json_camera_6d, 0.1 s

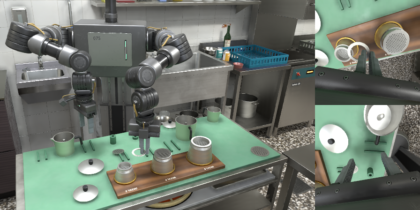R -303 94 1204, -3 91 41, -66 -33 68, 65. L -48 170 1057, -2 91 42, 100 6 -6, 8. Base. Camera 727, 3 -91 -41
{"right": {"position": [-0.303, 0.094, 1.204], "rotation": [-0.751, 0.254, -0.609, -0.659, -0.326, 0.677], "gripper": 0.065}, "left": {"position": [-0.048, 0.170, 1.057], "rotation": [0.080, -0.417, 0.905, 0.996, 0.055, -0.063], "gripper": 0.008}, "base": [0.000, 0.000, 0.000]}

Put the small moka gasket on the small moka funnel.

{"right": {"position": [-0.303, 0.094, 1.204], "rotation": [-0.752, 0.255, -0.609, -0.659, -0.326, 0.678], "gripper": 0.065}, "left": {"position": [-0.088, 0.185, 1.038], "rotation": [-0.047, -0.414, 0.909, 0.999, -0.001, 0.051], "gripper": 0.006}, "base": [0.000, 0.000, 0.000]}
